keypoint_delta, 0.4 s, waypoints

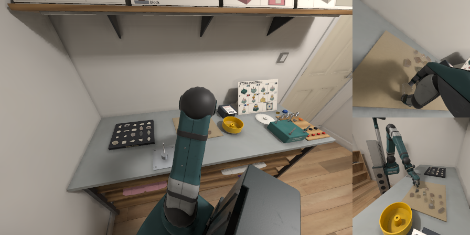R 140 657 605, 1 100 -1, 26 0 97, 15, tips 15 25 124, 15 66 125, 6 44 71. Base. Head -51 39. Camera 1443, 0 63 78, 100 0 0

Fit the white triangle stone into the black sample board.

R496478501504500514497500486t500507499i501494499m500500497 E500500
